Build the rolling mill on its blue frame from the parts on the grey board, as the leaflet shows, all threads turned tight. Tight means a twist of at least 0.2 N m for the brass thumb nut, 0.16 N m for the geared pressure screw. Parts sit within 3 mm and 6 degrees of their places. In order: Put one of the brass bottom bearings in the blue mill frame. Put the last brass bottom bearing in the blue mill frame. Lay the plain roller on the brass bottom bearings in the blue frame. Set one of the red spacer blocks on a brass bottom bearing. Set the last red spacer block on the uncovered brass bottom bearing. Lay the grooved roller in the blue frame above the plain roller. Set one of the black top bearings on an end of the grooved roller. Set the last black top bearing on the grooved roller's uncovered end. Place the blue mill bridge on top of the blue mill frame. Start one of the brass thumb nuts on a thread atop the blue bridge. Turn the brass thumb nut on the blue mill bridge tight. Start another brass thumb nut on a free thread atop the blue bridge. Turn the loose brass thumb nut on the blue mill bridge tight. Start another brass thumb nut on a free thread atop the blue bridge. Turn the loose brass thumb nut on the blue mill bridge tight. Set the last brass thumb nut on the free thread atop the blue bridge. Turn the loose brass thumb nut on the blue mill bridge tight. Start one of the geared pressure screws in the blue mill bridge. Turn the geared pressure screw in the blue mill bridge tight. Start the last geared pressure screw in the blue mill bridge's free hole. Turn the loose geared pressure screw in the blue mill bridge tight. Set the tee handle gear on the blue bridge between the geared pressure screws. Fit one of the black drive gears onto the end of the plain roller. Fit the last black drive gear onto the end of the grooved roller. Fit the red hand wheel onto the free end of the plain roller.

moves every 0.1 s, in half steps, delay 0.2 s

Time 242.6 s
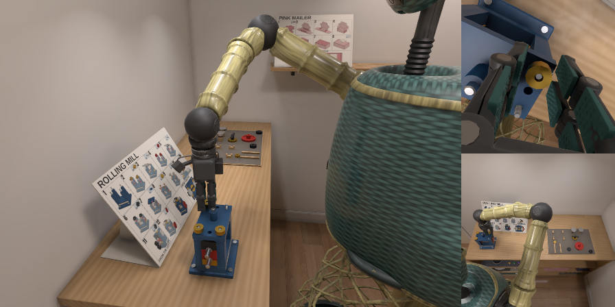C526 R482616408501600500469500595032e528513510

R501502498500398500500
R500502500500398500500
R500500500500398500500
R500498500500396500500
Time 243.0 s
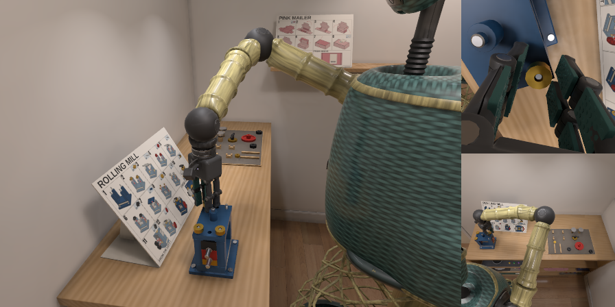C526 R482616408501600500411501546032e525523514

R500500500500396500500
R500502500500398500500
R500502500500398500500
R501500498500398500500
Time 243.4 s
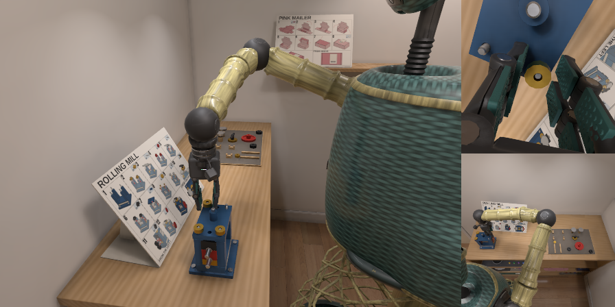C526 R482616407501600500402501479032e524531517

R501498498500408500500
R500500500500426500500
R500500500500452500500
R500500500500480500500
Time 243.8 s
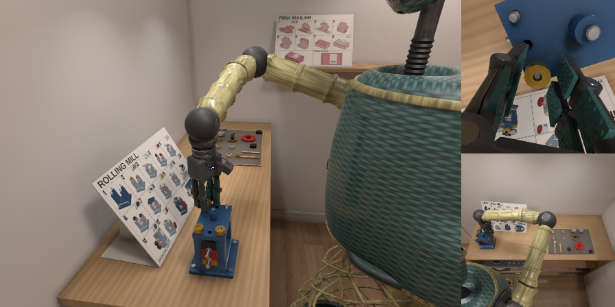C526 R482616407501600500441500420032e523536519

R501500498500496500500
hold
R500500500500500500480
hold
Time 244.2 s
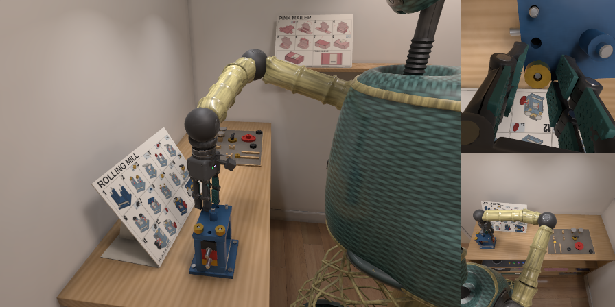C526 R482616407501600500453500411032e522537519

hold
hold
R501500498500502500500
R501500498500520500500
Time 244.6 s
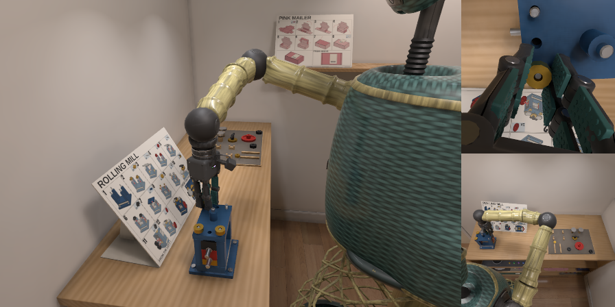C526 R482616408501600500453500411021e523537519

R501500498500542500500
R501500498500570500500
R501500498500592500500
R501500498500600500500
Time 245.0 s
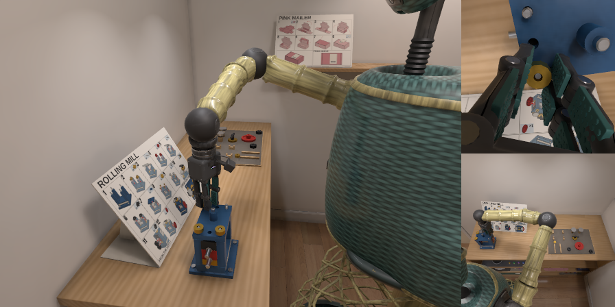C526 R482616408501600500435500424021e523534518

R501500498500602500500
R501500498500602500500e505470489
R501500498500602500500
R499500497500604500500
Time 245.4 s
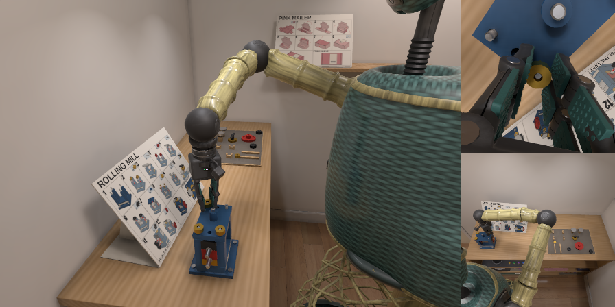C526 R482616408500600500400500500021e524527516

R499500497500604500500
R499500497500602500500
R499500497500602500500
R499500497500602500500
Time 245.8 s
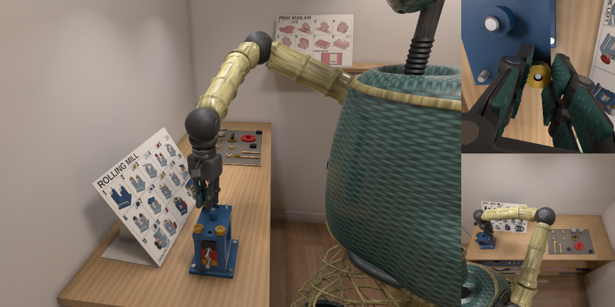C526 R482616408500600500423500564021e526518513

R499500497500602500500
R499500497500604500500
R499500497500604500500
R499500497500602500500
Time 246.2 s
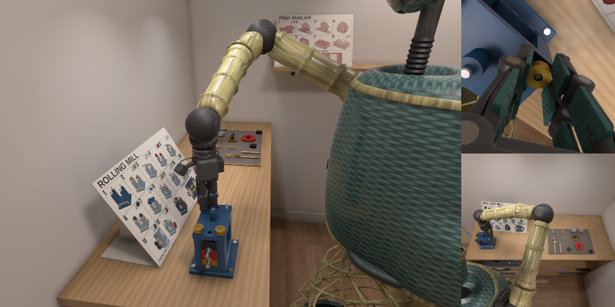C526 R482616408500600500490500600021e529508507

R499500497500602500500
R499500497500602500500
R499498497500602500500
R499498497500604500500
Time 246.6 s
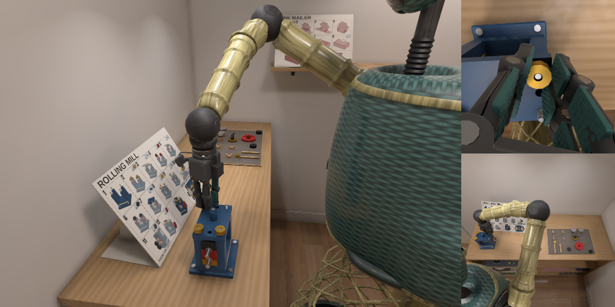C526 R482616408500600500564500577021e532498499

R499498497500604500500
R499498497500602500500
R499498497500600500500
R499498497500584500500
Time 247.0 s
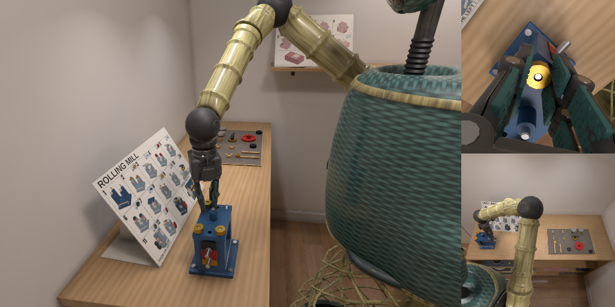C526 R482616408500600500600500509021e537486487

R500498496500560500500
R499498497500532500500
R499498497500510500500
hold
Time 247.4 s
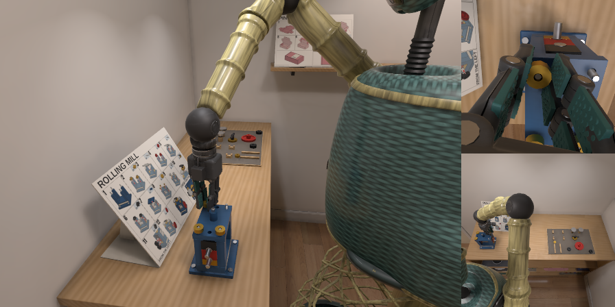C526 R482616408500600500589500455021e540480478

R499498497500500500500
hold
R500498496500498500511
hold
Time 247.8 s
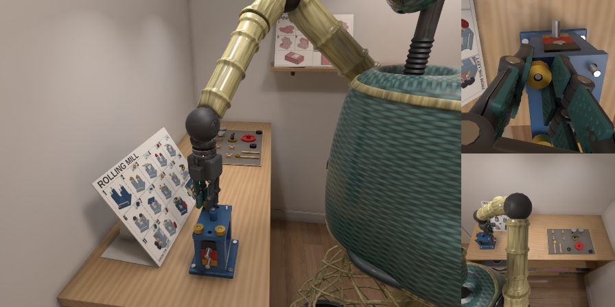C526 R482616408500600500588500453021e541480478

hold
hold
R499500502500498500500
R499500502500482500500
